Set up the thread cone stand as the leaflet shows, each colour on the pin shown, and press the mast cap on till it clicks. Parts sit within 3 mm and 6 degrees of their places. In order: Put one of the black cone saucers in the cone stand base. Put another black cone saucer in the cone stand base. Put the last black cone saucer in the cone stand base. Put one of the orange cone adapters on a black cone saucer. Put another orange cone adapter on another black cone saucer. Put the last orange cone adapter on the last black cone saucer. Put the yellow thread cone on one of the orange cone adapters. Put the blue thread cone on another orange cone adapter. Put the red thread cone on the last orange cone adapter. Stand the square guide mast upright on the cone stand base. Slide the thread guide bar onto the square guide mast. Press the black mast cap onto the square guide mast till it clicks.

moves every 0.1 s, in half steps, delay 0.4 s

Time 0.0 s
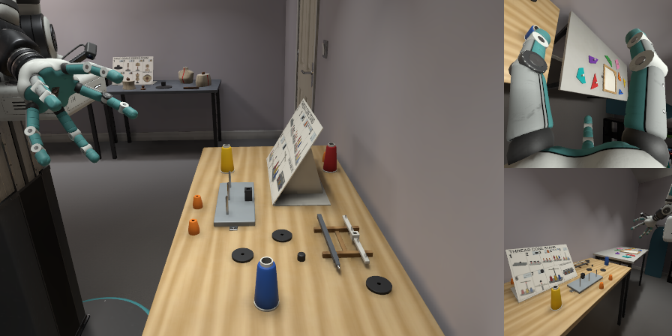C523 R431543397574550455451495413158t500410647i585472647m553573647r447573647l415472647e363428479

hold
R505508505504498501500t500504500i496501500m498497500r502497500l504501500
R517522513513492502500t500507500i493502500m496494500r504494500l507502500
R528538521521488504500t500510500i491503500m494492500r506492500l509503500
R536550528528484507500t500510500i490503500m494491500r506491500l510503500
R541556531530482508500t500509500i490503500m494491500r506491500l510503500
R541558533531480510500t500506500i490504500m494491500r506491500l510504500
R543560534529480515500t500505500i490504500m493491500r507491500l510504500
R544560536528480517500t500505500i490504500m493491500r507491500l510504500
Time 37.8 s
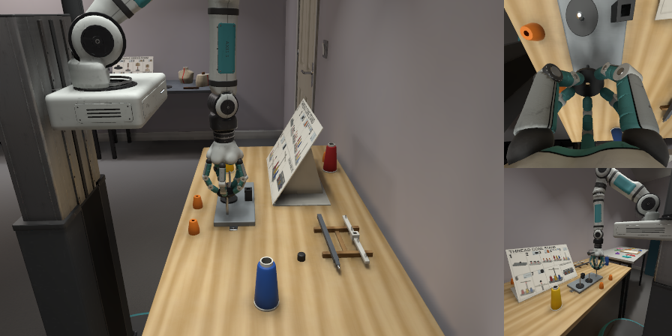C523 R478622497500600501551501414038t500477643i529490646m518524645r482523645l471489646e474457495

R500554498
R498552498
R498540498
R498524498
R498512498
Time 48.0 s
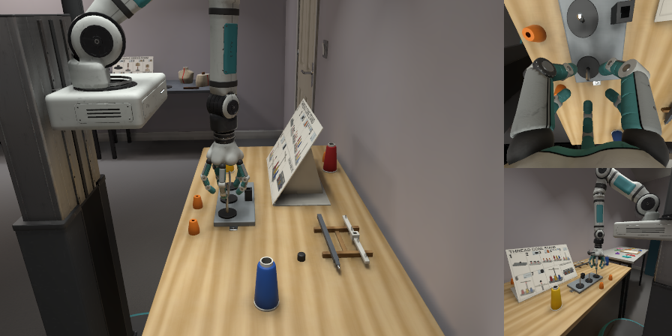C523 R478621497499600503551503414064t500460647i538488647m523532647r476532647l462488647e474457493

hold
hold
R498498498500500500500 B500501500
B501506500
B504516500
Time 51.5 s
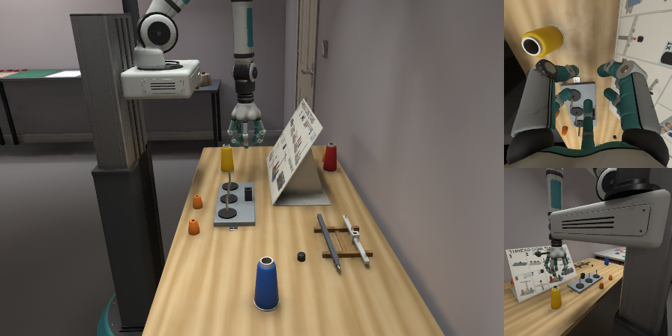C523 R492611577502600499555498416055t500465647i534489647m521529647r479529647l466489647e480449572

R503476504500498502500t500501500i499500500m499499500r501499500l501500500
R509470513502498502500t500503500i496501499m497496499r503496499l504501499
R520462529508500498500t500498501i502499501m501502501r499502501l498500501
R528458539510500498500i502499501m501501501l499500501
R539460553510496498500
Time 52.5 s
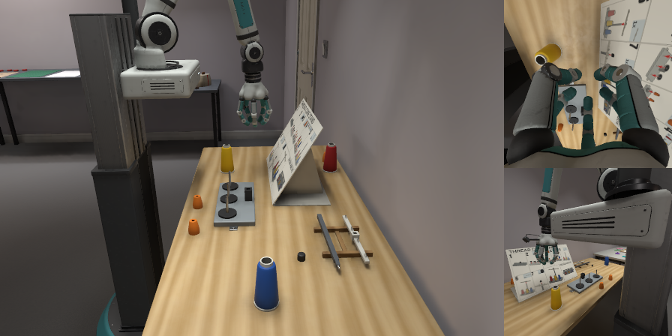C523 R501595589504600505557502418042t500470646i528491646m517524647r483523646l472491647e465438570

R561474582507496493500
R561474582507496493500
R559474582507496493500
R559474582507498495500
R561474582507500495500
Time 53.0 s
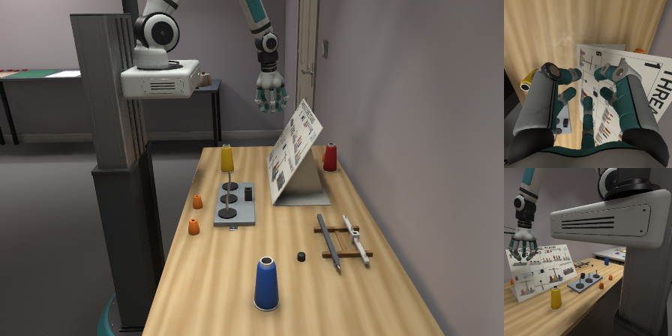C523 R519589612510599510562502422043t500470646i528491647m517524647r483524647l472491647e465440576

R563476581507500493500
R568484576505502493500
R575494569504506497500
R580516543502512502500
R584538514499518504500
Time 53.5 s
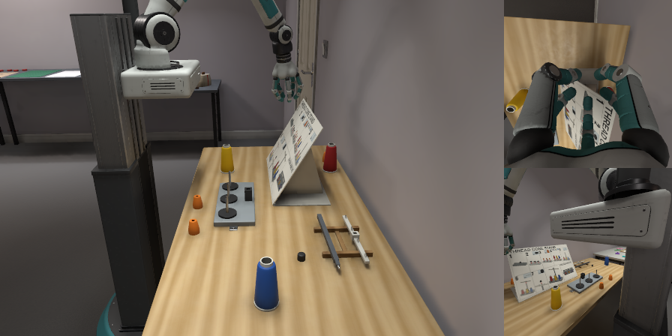C523 R536582635515598516564503423043t500470646i528491647m517524647r483524647l472491647e469445584

R573556479495520507500
R558566452494522509500
R544570434492522512500
R537570428492522512500
R532570426492520510500
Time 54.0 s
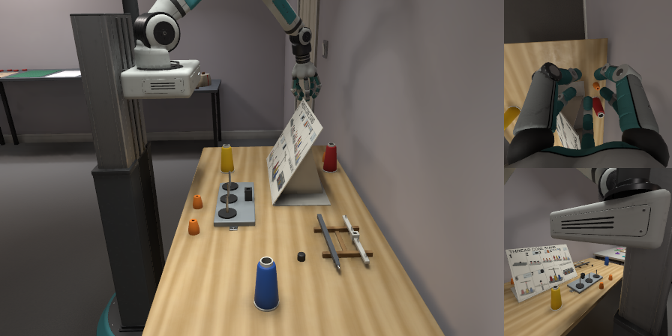C523 R558587647515598514555503417043t500470646i528491647m517524647r483524647l472491647e481459592

R530570427492520510500
R529572429494520509500
R528576433495518507500
R521578449497514505500
R512578467496508503500
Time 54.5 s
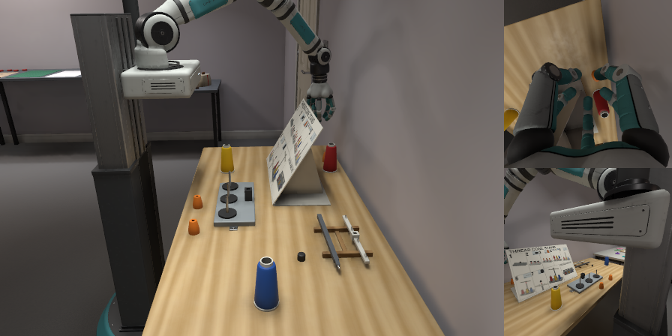C523 R569607629506600504537502407043t500470646i528491647m517524647r483524647l472491647e495477590

R503560483498504500500
R499538494
R498516498
R498504498
hold
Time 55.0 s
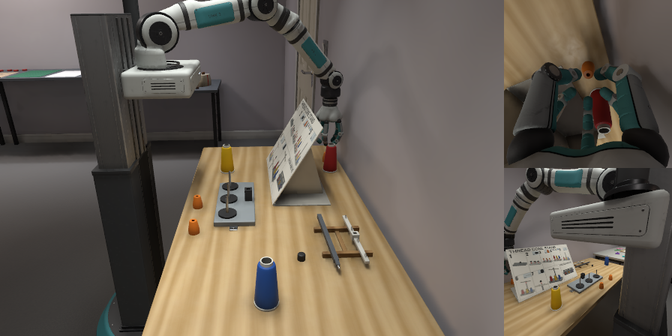C523 R575628616500600500525500403043t500470646i528491647m517524647r483524647l472491647e504496586

hold
R500514498
R500532498
R498544498
R498542498
R498536498
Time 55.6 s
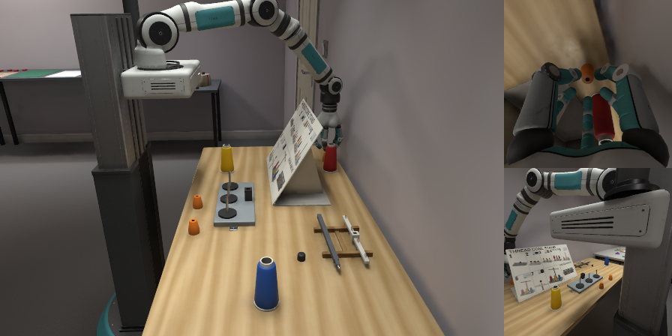C523 R575632616500600500525500403043t500470646i528491647m517524647r483524647l472491647e505500586

R498526498
R498512498
hold
hold
hold
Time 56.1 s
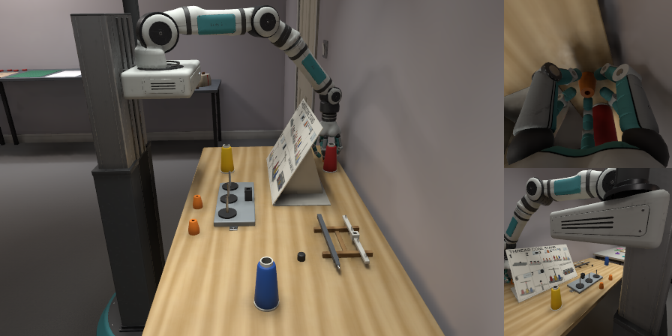C523 R575642616500600500525500403043t500470646i528491647m517524647r483524647l472491647e506509587

hold
Rt500503500i497501500m498497500r502497500l504501500
Rt500505500i495502500m497496500r503496500l505502500
Rm497496500r503495500l505502500
Rt500505500i495502500m497496500r503495500l506502500
Rt500505500i495502500m497496500r503495500l506501500
Rt500505500i495502500m497495500r504495500l506501500
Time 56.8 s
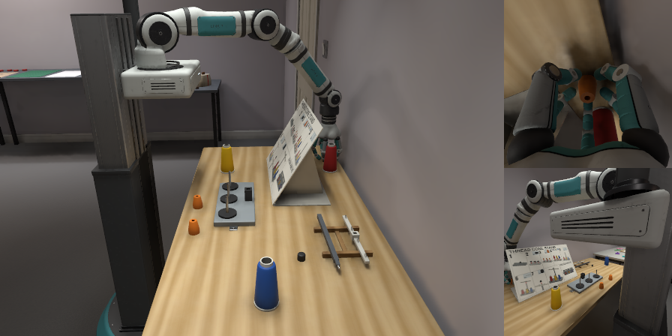C523 R575644616500600500525500403042t500471646i528491647m517523647r483524647l472491647e506511587

Rt500501500i495502500m498497500r504495500l501500500
Rt500502498i496501497m497496497r503496497l505502497
Rt500506497i491502495m494492495r506493495l510503495
Rt500510495i487504492m492489492r508490492l514505492
R500486498t500509496i488504494m492490494
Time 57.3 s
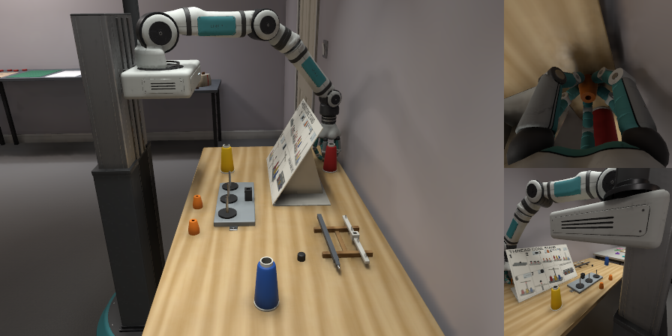C523 R575644616500600500525500403029t500477647i522493647m514518647r487518648l479493648e506511587

R498464498l513504493
R498438498
R495418497
R495404495498500502500
R493394495
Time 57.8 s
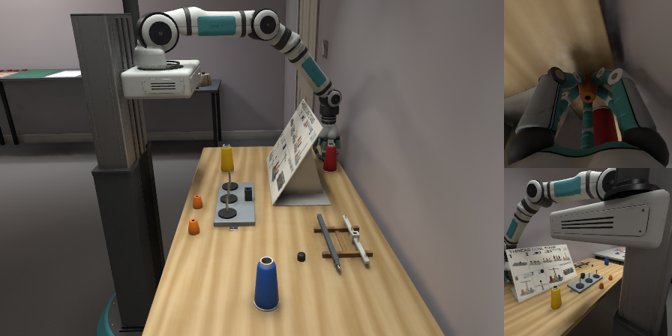C523 R575643616500600500525500403026t500478646i520493646m513517646r488516646l480494647e506510587

R489390496
R484388493
R482386491
R480386490
R478388490
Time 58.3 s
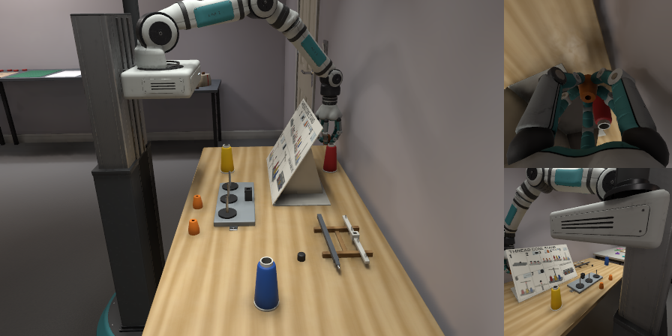C523 R574621615500600500525500403026t500478646i520493646m513517646r488516646l480494647e503491585

R475390489
R473394487r507490494l513503494
R473400485
R475420489500500500500
R482448491
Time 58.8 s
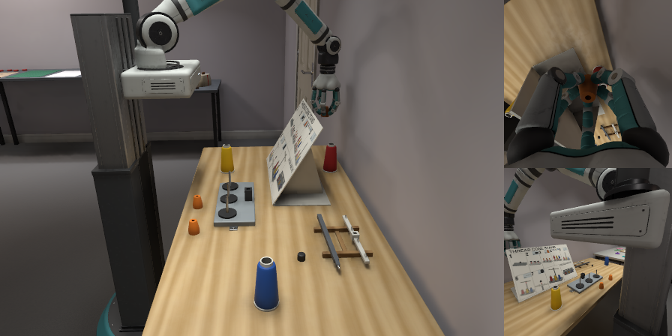C523 R570591614500600500525500403026t500478646i520493646m513517646r488516646l480494647e493468582

R491474494
R497488496
hold
R498498498
hold
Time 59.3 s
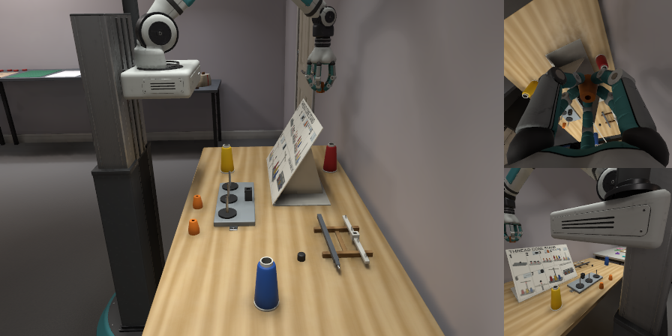C523 R563568611501600500525500403026t500478646i520493646m513517646r488516646l481493647e482453577

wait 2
B495498500
B487493500
B477488500
B469484500
B461481500
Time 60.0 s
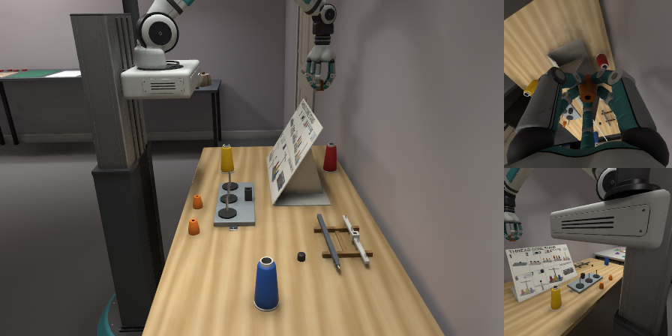C523 R563567611500600500525500403026t500478646i520493646m513517646r488516646l481493647e482452577

B454477500
B448474500
B444472500
B441470500
B439469500
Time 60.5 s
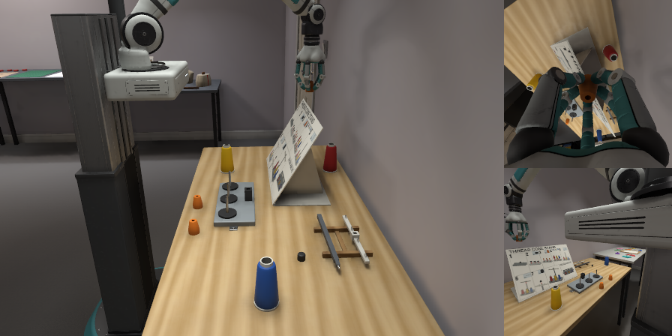C523 R550567604500600500525500403026t500478646i520493646m513517646r488516646l481493647e468452569

B439470500
Rr507491495l513502493 B441471500
B444472500
B448474500
B454477500
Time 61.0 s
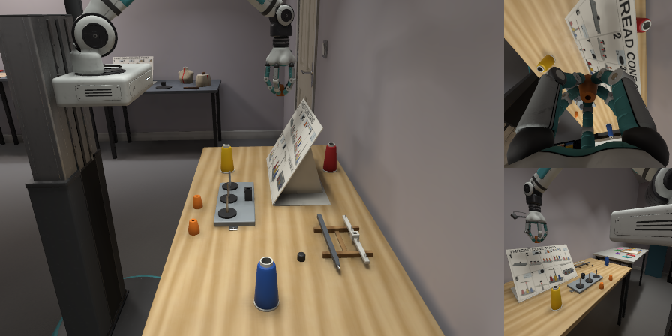C523 R520567587500600500525500403026t500478646i520493646m513517646r488516646l481493647e439452553

B461480500
B469484500
B477488500
B487493500
hold
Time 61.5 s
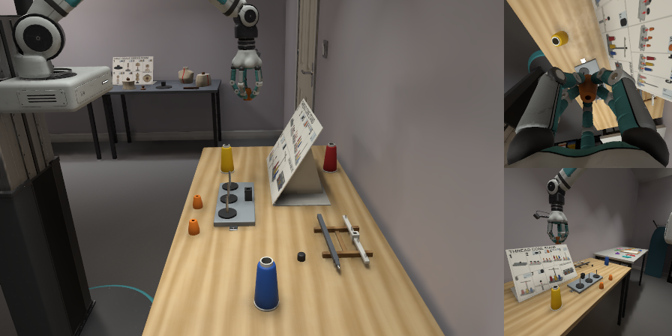C523 R491567572500600500525500403026t500478646i520493646m513517646r488516647l481493647e410453538

hold
hold
Rt500509496m493490494l512503494
hold
hold
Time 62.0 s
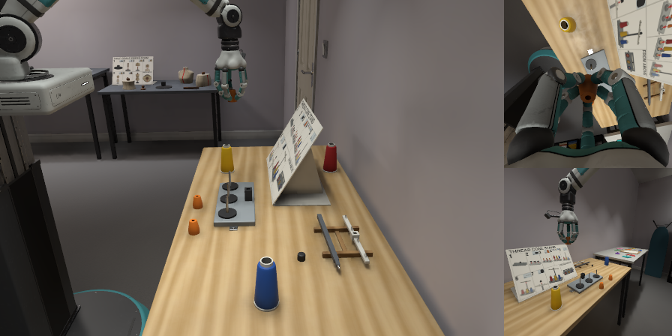C523 R480567566500600500525500403026t500478646i520493646m513517646r488516647l481493647e400452532

hold
hold
R498484488
R497478474500498500500
R496504450500498502500
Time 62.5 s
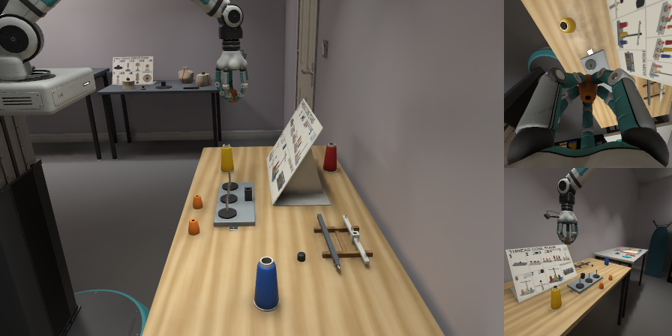C523 R481567566500600500525500403026t500478646i520493646m513517646r488516647l481493647e400452532

R494538430500496502500
R494558420498496502500
R496560419498496502500
R494562420
R494562418500498502500
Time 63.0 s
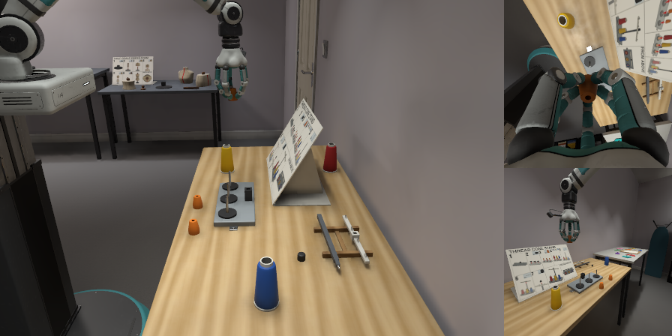C523 R481566561500600500526500403026t500478646i520493646m513517646r488516647l481493647e399451529

R494560418500496500500
R494560418
R494560420500498500500
R494560420502498500500
R496560417502498498500
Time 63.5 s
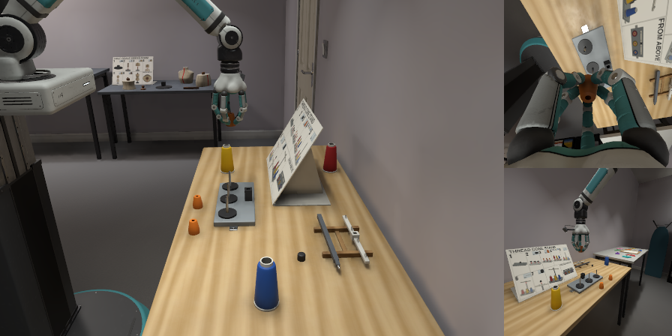C523 R480583539497600499528500404026t500478646i520493646m513517646r488516647l481493647e405454522

R494560418i488503494r507491494l512504494
R494560418499498496500
R495560422
R495560432499498496500
R496556448
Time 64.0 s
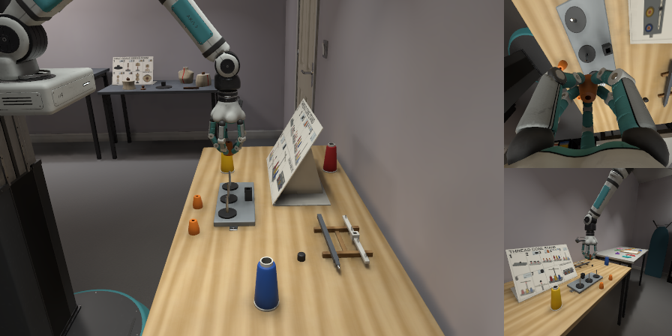C523 R479600517498600500531501405026t500478646i520493646m513517646r488516647l481493647e412461512

R496542470
R498526490
R498512498
hold
Rm493491494l513502494
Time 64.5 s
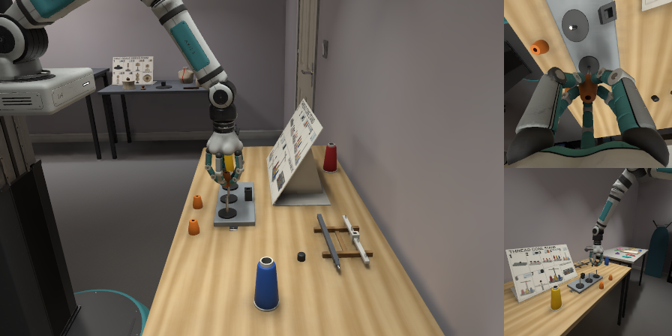C523 R478617498500600500532500405026t500478646i520493646m513517646r488516646l480494647e419471502

hold
hold
R498506500
R498514500
R498528500
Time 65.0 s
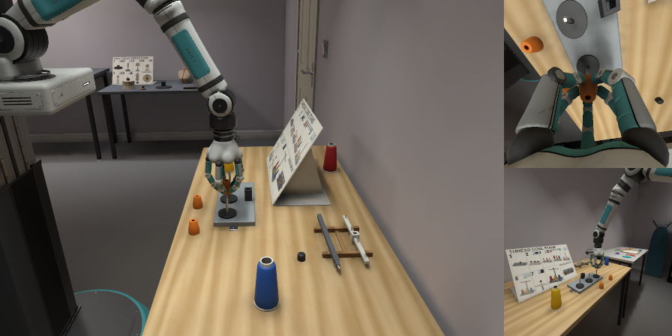C523 R477621497500600500532500405026t500478646i520493646m513517646r488516646l480494647e420473501

R500538498
R500552498
R498560498
R498548498
R498528498
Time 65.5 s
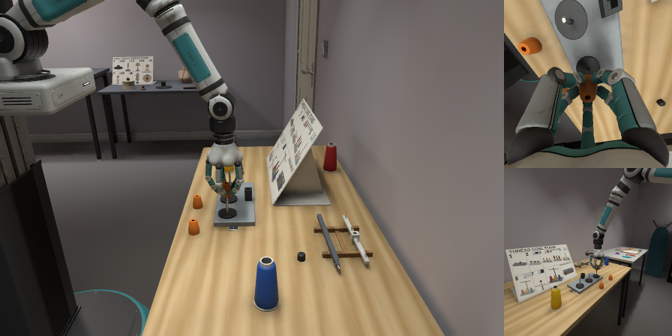C523 R477624497500600500532500405026t500478646i520493646m513517646r488516646l481493647e421476501

R498512498
hold
hold
Rt500507497i491503496m495494497r505493496l510502496
R498494500t500502499i497501499m498498499r502498499l503501499
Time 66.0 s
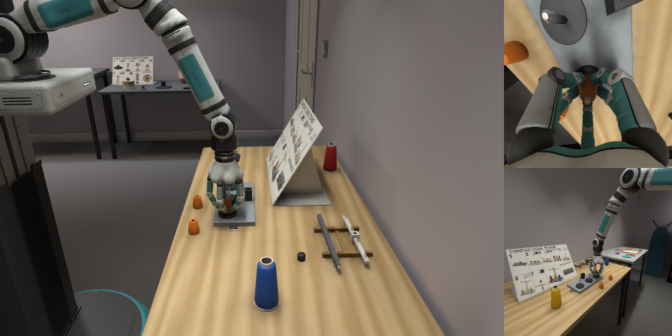C523 R477637497500600500532500405026t500478646i520493646m513517646r488516646l481493647e425486501

R498474498t500499500i501500500m501500500r500501500l499500500
R495454495
R483438487500498500500t500499500m500500499r500501500
R469434478500494500500i500500499m500501500r499501500l499499500
R449446461500492500500t500497500i501499499m502503500r498503500l497499500
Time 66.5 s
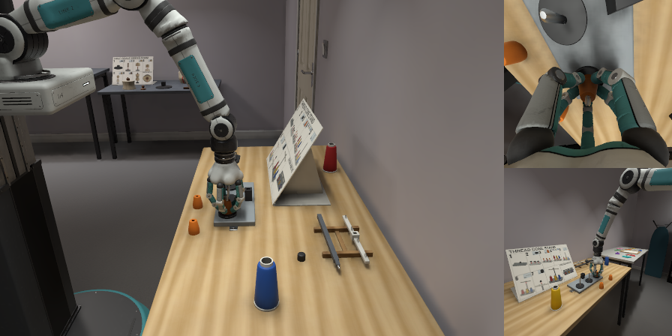C523 R477637497500600500532500405026t500478646i520493646m513517646r487516647l480493647e426486501

R432466446500490502500t500493500i500500497m504506500r495506500l492497500
R425486439500488502500t500490500i507498499m506509500r494509500l490497500
R425504441500488500500t500489500i510497500m507510500r493510500l488496500
R442530454500490500500
R462550471
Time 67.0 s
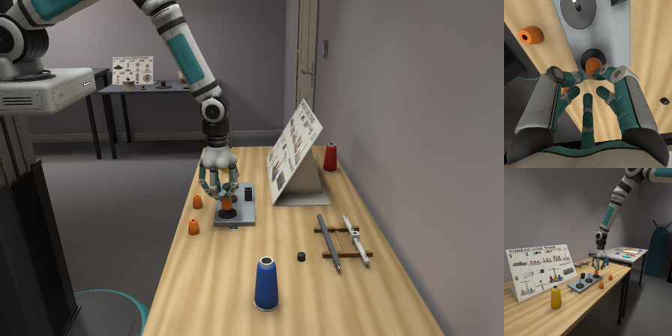C523 R471623493501600500536500407030t500476647i525492647m514518646r487518647l478493647e419472499

R481548485
R493530495r499501500l499500500
R498512498
R498502500
hold
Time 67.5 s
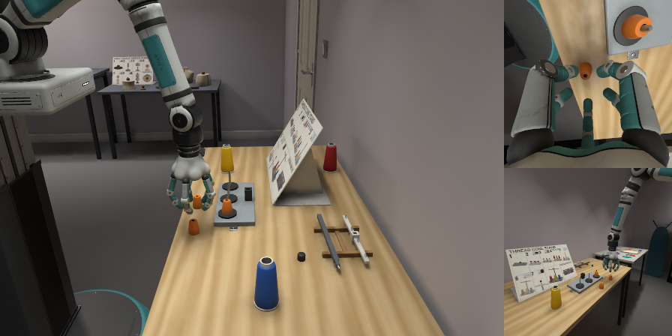C523 R455627480500600501544500410056t500463647i534489646m522529646r479529647l466489647e416471489

hold
hold
hold
hold
R498498500
hold
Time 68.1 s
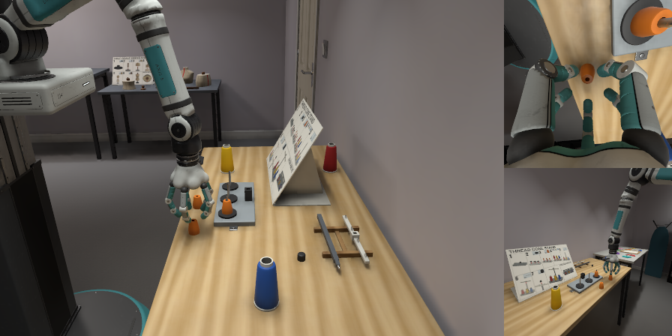C523 R454632479500600500544500410058t500463647i535489646m522530646r478530647l465488647e418474488

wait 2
R498516500t500504500i497501500m498498500r502497500l504501500
R498534500500498500500t500507500i494502500m496495500r504494500l505502500
R498544500t500507500i491503500m494493500r503496500l505502500
R498542498t500505500i495502500m497497500r503496500l506502500
R498536498t500505500i495502500m497496500r503496500l506502500
R498526500t500502499i498501499m499498499r502498499l503501499
R498514500t500505498i493502497m496494498r505494497l507502497
Rt500501500i499500500m499499500r501498500l501500500
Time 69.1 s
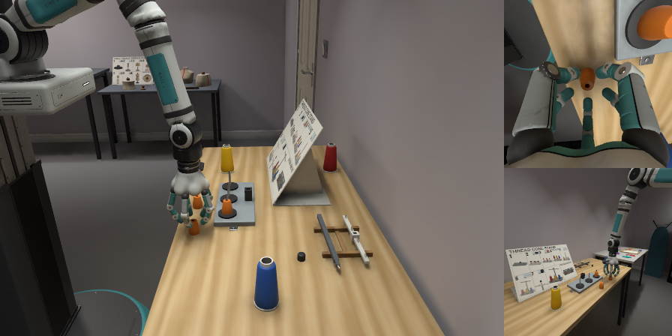C523 R454638480500600500545500411047t500469647i530490647m519526646r481526647l469490647e421479488

Rt500501500i498501500m499499500r502498500l503501499
Rt500503499i495502498m497496498r503496498l506502498
Rt500501501i499500501m500499501r500500501l501500501
Rt500503501i498501501m499498501r502498501l502501501
Ri504499502m499499502l496499502
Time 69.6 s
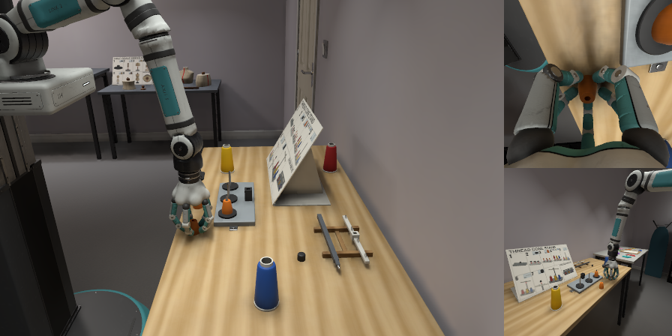C523 R454644480500600500545500411035t500474646i524492645m515521645r485521646l476492646e423485487

Rt500504501m498497501r502497501
Rt500505500m497496500r503496500
Rt500502499i498500499m499498499r501498499l503501499
Rt500504497i492502497m496495496r504494496l508503497
Rt500508495i488504495m493491494r507491494l512504495
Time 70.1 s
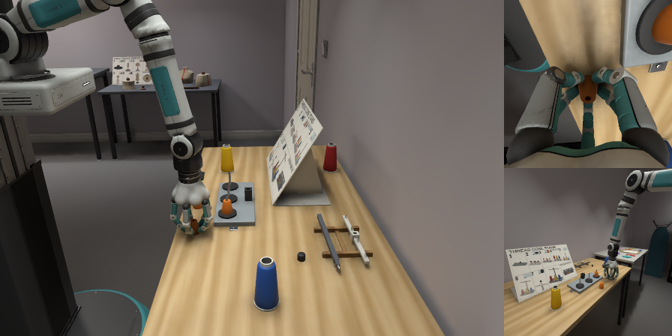C523 R454644480500600500545500411030t500477647i523493647m514519647r487519647l477493647e423485487

R498496500t500509495i488504495m492491494r507490494l512504495
R498476500i491503496m493491495l510503496
R498454502
R504436509r507491494l509502495
R507428523
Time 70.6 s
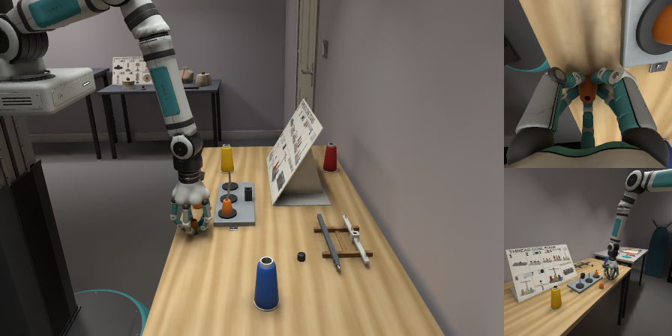C523 R454644480500600500545500411027t500478646i520493645m513517646r488517646l479494646e423485487

R514432548500502502500
R522444571
R528462588501502504500
R532476598501504504500
R532482602500504502500
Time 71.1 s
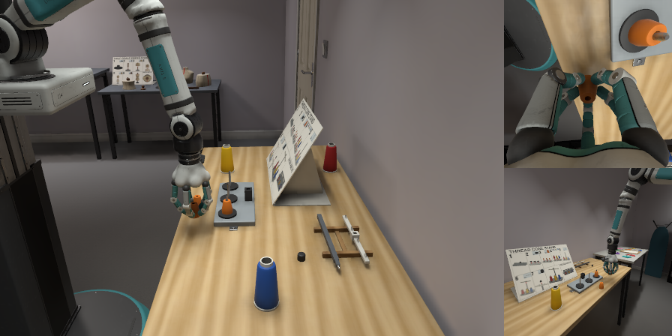C523 R455630483500600500544500410026t500478646i520494645m513517646r488517646l480494645e418474490

R532482602500504500500
R532482602500506500500
R534482601500506498500
R532482602502506498500
R532484600502508498500
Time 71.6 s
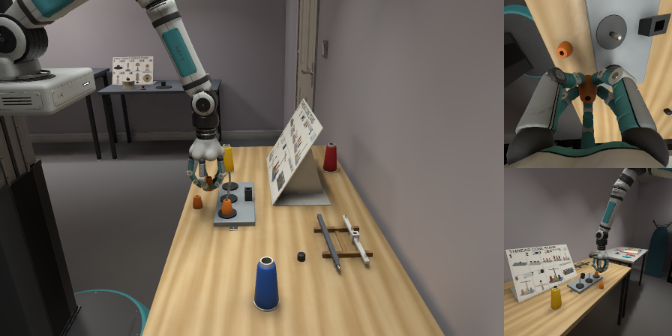C523 R464622509498600500542501409026t500478646i520494645m513517646r488517646l480494645e417469506

R530492590502508498500
R525502577502508498500
R513512546
R503518518
R500512500
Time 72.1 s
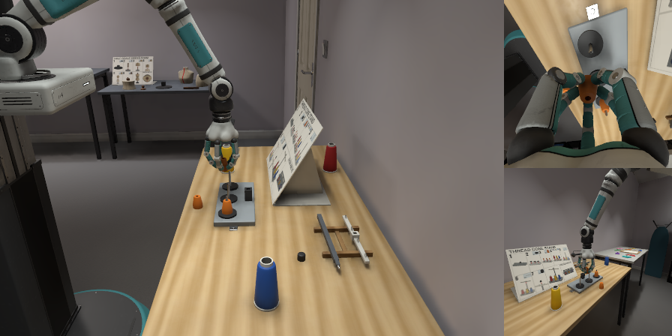C523 R474618537499600499536499407026t500478646i520493645m513517646r488517646l480494645e417471523

R497504496502500498500
hold
R498498498
Ri491502496m492492495r507492495l509501496
R500506498
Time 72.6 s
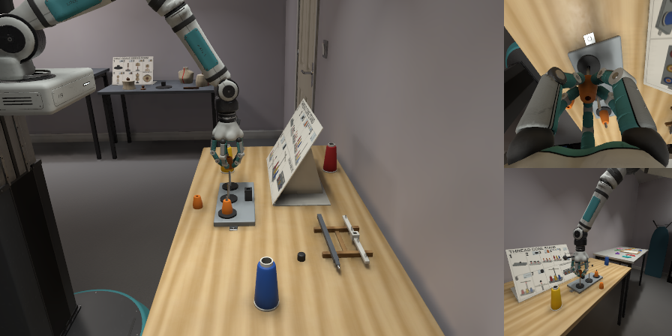C523 R477621545500600500533500406026t500478646i520493645m513517646r488517646l480494645e418476529

R501514496
R501526496t500507497i493502497m494493496r506493496l507501497
R499538496t500506497i495501498m495495497r505495497l505500498
R500552498
R500560498
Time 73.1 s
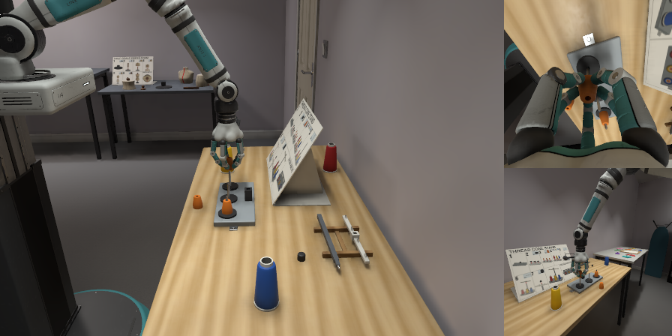C523 R477622545500600500533500406026t500478646i520493645m513517646r488517646l480493645e419476529

R498548498l506501498
R498530498
R498512498
hold
Rt500507497i493502497m494494496r506494496l507501497
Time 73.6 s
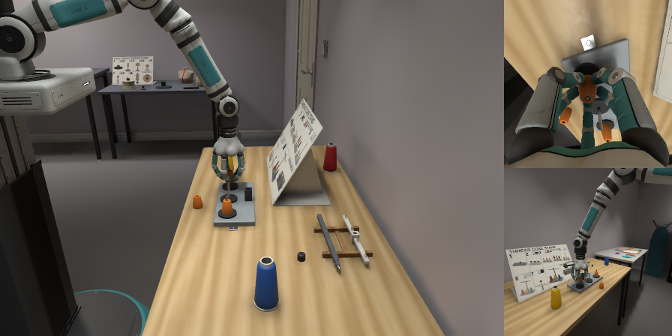C523 R477635545500600500533500406027t500478646i520493645m513517646r488517646l479493646e423486530

Ri494502497m495494496r505494496
Rt500505498i495501498m496495497r504495497l505501498
Rt500502499i498500499m499498499r501498499l502500499
R500494498t500499500i501500500m500501500r500501500l499500500
R497478496m500501500r500501500
R495456495t500499500i501500500m500501500r500501500l499500500
R487440486i501499500m501501500r500501500
R477436476500502502500t500497500i503499500m502502500r498502500l497499500
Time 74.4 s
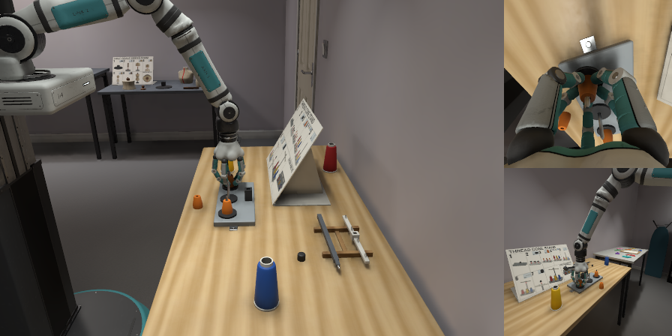C523 R477638545500600500533500406028t500477646i521493645m513518646r487517646l479493646e424489530

R461446459t500493500i507498500m505506500r495506500l493498500
R448460445500504502500t500490500i511497501m506509500r493509500l490497501
R438476435500506500500t500490500i511497501m507509500r493510500l489496501
R435490429500506500500t500493500
R433502428500506500500m503504500
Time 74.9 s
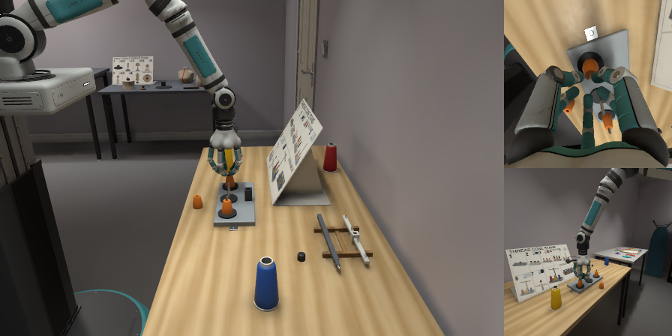C523 R474625541500600500532500405033t500475647i523492646m514520646r486519646l477493646e420478528

R438512433500506500500
R453532450498506500500
R471548469
R485544485500502500500
R495528495
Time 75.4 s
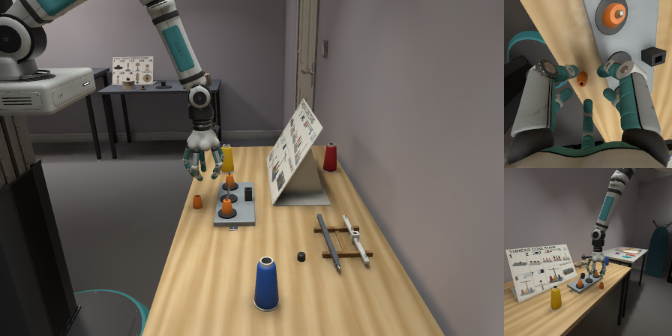C523 R457622524500600501527500404057t500463647i535489647m521529646r479530646l465489647e415466518

R498512498
hold
R498498498
hold
R500502498t500502500i498500500m499499500r501499500l502501500
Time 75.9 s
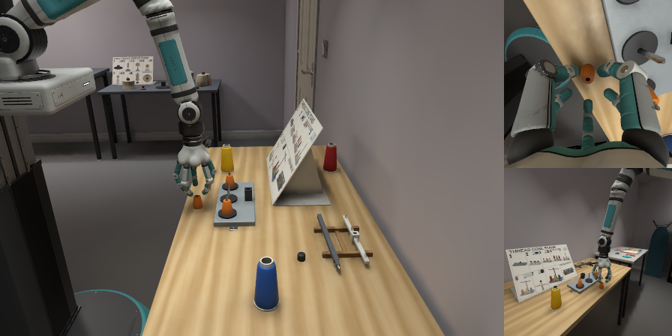C523 R452632518500600500525500403058t500463647i535489647m522530646r478530646l465488647e419472515

R500516498t500505500i495501500m497496500r503496500l505502500
R498532498t500509500i492503500m495494500r505493500l505502500
R498540498t500505500i495502500m495493500r502496500l506502500
R498542498500500500500t500505500i495502500m497496500r503496500l506502500
R498536498t500503500i496501500m498496500r502497500l505502500
R500526498t500504499i495501499m498497499r503496499l505501498
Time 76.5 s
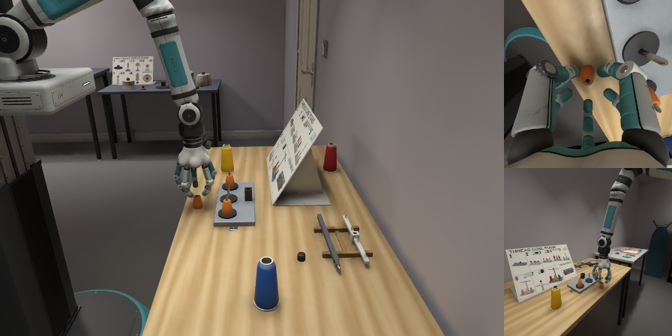C523 R452633518500600500525500403055t500465647i533489647m521529646r479529646l466489647e420474515

R498514498t500501500i499500500m500499500r500499500l502501500
Rt500501500i499500500m499500500r501499500l502501500
Rl500500501
hold
Rt500501500i499501500m500499500l502500500
